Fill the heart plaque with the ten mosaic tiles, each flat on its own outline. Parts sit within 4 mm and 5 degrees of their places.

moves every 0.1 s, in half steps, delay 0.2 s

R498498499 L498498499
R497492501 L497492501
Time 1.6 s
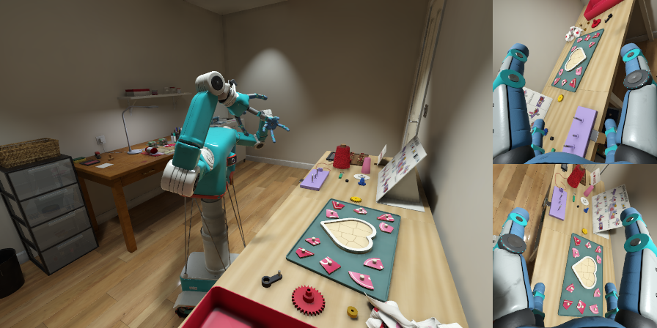C519 R507524458565553555559511420126t500427623i572500623m500572623r428500623e450560401 L539561571520529406402496478126t500573623i573500623m500427623r427500623e517600667

R497482501e507488499 L497480501e495480504
R496466502e512474500 L497466501e492462507
R496454502e509460500 L497454501e492450507
R497446501e502450501 L497446501e495444504
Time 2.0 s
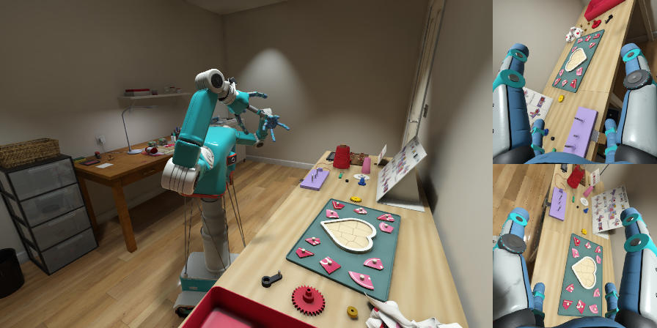C519 R506521458565553555559511420126t500427623i572500623m500572623r428500623e450558401 L539559571520529406402496478126t500573623i573500623m500427623r427500623e517598667

R500442500e501448503 L500442500e498442503
R500450500e502456501 L500450500e496452502
R500458500e504462500 L500458500e494458503
R500458500e504462500 L498458499e494458503
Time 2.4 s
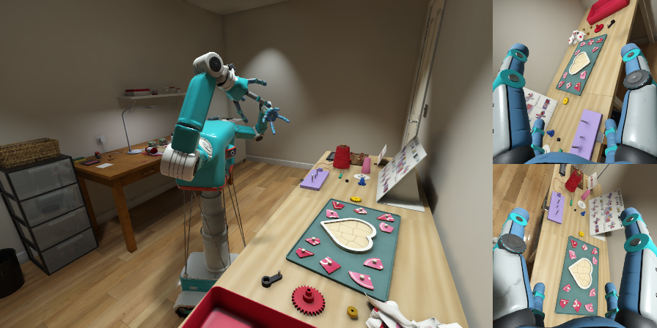C519 R506510458565553555559511420126t500427623i572500623m500572623r428500623e451548401 L538548571520529406402496478126t500573623i573500623m500427623r427500623e516586668

R499454502e504460500 L498456499e495456502
R499454502e504458500 L499454502e495454502
R499454502e507460499 L500456500e494454503
R500460500e512466500 L500460500e493458505
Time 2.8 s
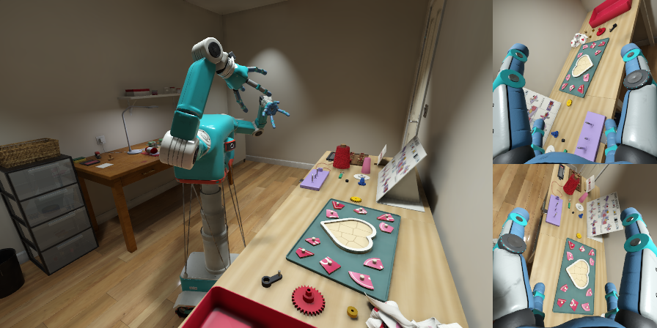C519 R506501458565552555559512420126t500427623i572500623m500572623r428500623e452539401 L538539571520530406402496478126t500573623i573500623m500427623r427500623e515576668

R500470500e516476500 L500470500e490466506
R500484500e514490499 L500484500e493480505
hold
hold
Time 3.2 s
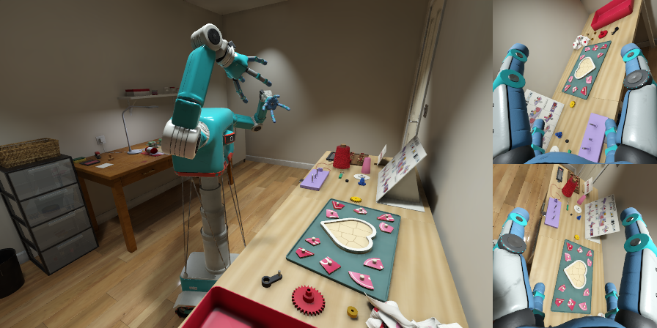C519 R506494458565553555559512420126t500427623i572500623m500572623r428500623e454531401 L539532571520529406402496478126t500573623i573500623m500427623r427500623e513567669

hold
hold
L497496501
B500500498
B500500493
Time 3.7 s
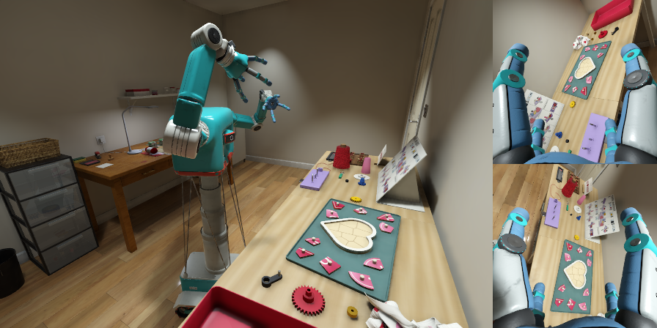C519 R507494458565552555559512420126t500427623i572500623m500572623r428500623e455531401 L539532571520529406402496478126t500573623i573500623m500427623r427500623e513566670

B500500485
B500500476
R494496499 B500499469
B500498464
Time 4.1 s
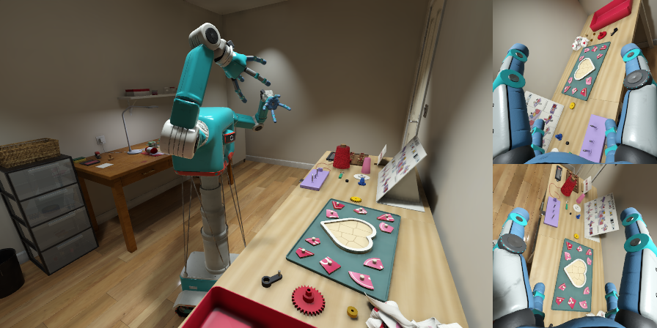C519 R506494457566553554557512419126t500427623i572500623m500572623r428500623e452531401 L539532569518530406402496480126t500573623i573500623m500427623r427500623e515566669

L501498498 B500497458
B500497452
B500495446
R497498501 B500494441
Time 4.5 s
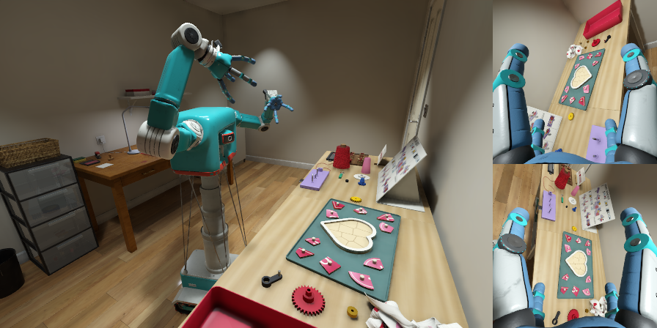C519 R496494452571552547549512414126t500427623i572500623m500572623r428500623e438531402 L541531560509529405401496490126t500573623i573500623m500427623r427500623e526566662

L501498498 B500493436
B500491432
B500489430
B499487428
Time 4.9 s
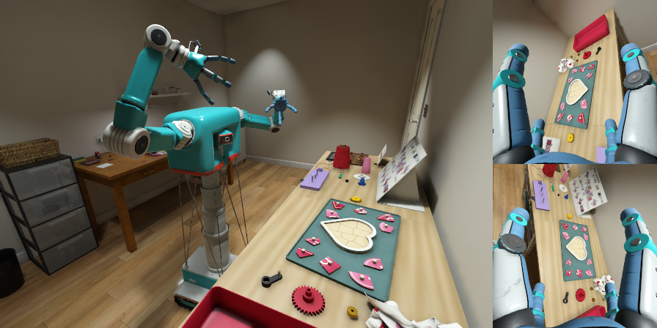C519 R476494445579552532531512406126t500427623i572500623m500572623r428500623e414531406 L542531542490529405401496509126t500573623i573500623m500427623r427500623e545566647

R498498499 B499485425
B499483421
L498498499 B499481420
B499478419
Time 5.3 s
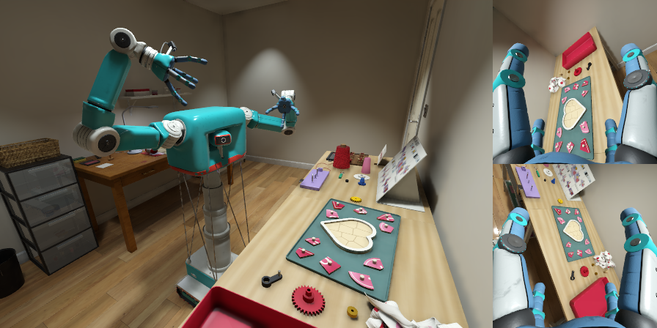C519 R454494441584552514509511401126t500427623i572500623m500572623r428500623e385531417 L540531522469529410405496531126t500573623i573500623m500427623r427500623e566566623

B500476415
B501474416
B502471417
B504469419
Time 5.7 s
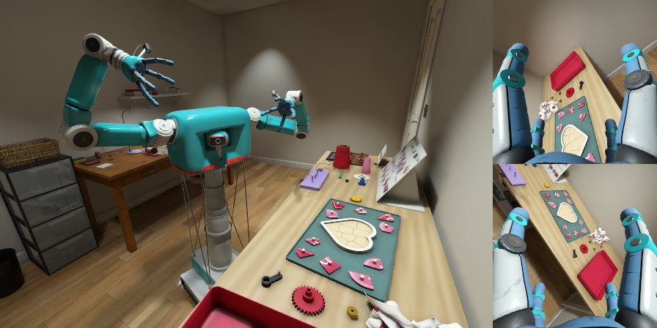C519 R428494444585552493485512402126t500427623i572500623m500572623r428500623e356532437 L531532501448529420416496554126t500573623i573500623m500427623r427500623e581566593

B505468421
L498496499 B506466430
B506464442
B505462445
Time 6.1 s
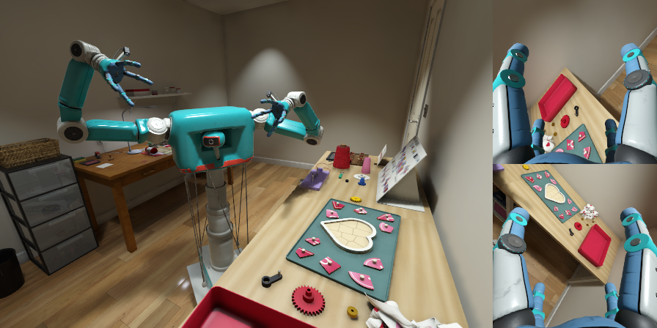C519 R401494453580552470459512410126t500427623i572500623m500572623r428500623e330531466 L516531479428529437433496574126t500573623i573500623m500427623r427500623e590566555

R500496500 B504460448
B504458452
B504456455
B503455461
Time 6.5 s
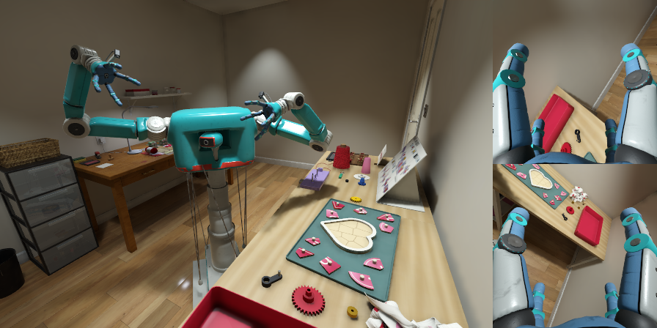C519 R384494463572552454441512420126t500427623i572500623m500572623r428500623e317531492 L502531465416529454450496587126t500573623i573500623m500427623r427500623e589566523

B502453467
B501452471
R500498500 B501451476
B501449480
